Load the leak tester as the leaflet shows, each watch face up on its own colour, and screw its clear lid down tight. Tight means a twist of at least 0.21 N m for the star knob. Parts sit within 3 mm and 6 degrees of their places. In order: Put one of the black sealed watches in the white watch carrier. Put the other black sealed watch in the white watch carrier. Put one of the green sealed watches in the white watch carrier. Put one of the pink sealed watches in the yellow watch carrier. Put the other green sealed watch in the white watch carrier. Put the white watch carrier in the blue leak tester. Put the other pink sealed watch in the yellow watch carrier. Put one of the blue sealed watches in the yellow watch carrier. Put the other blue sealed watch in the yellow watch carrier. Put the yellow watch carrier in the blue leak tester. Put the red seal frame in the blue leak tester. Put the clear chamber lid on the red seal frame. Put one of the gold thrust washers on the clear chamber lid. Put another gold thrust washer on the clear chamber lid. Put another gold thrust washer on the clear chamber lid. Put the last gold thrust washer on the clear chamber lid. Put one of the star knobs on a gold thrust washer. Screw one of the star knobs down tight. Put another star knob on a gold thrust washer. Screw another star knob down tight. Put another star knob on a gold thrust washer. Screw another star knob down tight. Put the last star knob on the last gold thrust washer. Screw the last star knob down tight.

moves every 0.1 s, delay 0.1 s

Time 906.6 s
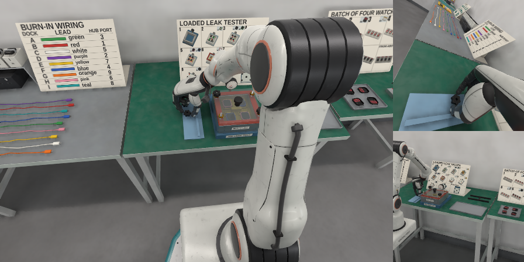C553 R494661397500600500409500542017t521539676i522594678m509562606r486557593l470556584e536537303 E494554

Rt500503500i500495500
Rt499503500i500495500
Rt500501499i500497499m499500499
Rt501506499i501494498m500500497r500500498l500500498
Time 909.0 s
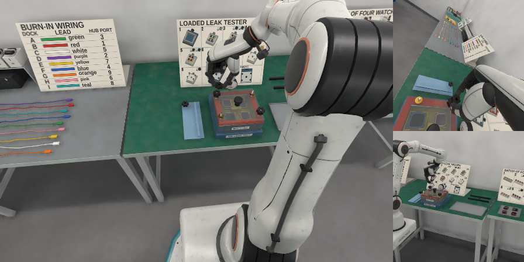C554 R530625401499600501404499529011t522544676i523588678m509564589r485561579l469559572e545535297 E494554

R556501507498494499500
R551506507499495499500
R542511505499496499500
R532516503499496499500
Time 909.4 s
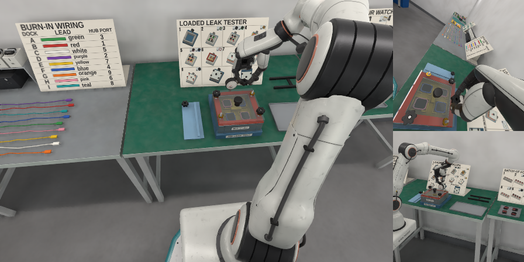C554 R554624405499600501402499521011t522544676i523588678m509564589r485561579l469559572e554540307 E494554

R520517502
R510514501
R503509499
hold
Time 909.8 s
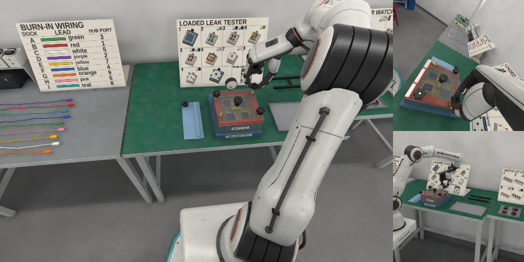C554 R564631406499600500402499518011t522544676i523588678m509564589r485561579l469559572e558544312 E494554

hold
hold
Rt502511497
hold
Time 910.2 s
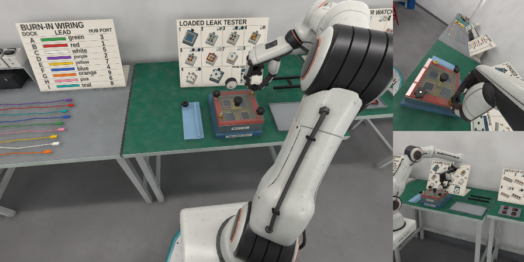C554 R564632406500600500402500518011t522544676i523588678m509564589r485561579l469559572e559544312 E494554

R499499499
hold
hold
hold
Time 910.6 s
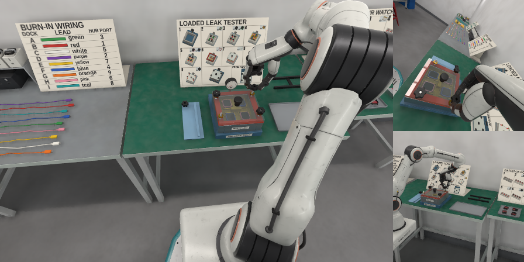C554 R564632406500600500402500518010t522544676i523588678m509564589r485561579l469559572e558544312 E494554

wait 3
R500500500
R501502501
R502502500
R501501499
R500501499
